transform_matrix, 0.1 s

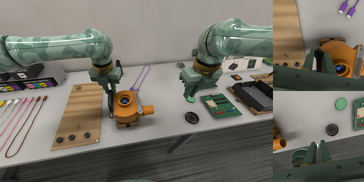R 441 -210 981, 0 -2 -100, 17 -99 2, 14. L 490 117 947, 0 0 -100, -13 -99 0, 22. Base. Head 0 48. Camera 179 0 1291, 67 0 -74, 0 -100 0
right matrix: 0.986 0.166 0.004 0.441 0.166 -0.986 -0.024 -0.210 0.000 0.024 -1.000 0.981; gripper: 0.014
left matrix: 0.991 -0.133 0.002 0.490 -0.133 -0.991 -0.001 0.117 0.002 0.001 -1.000 0.947; gripper: 0.022
base: 0.000 0.000 0.000
head: -0.001 0.836

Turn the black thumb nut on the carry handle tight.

right matrix: 0.986 0.166 0.004 0.441 0.166 -0.986 -0.024 -0.210 0.000 0.025 -1.000 0.981
left matrix: 0.860 -0.510 0.001 0.489 -0.510 -0.860 -0.002 0.117 0.002 0.001 -1.000 0.946; gripper: 0.014
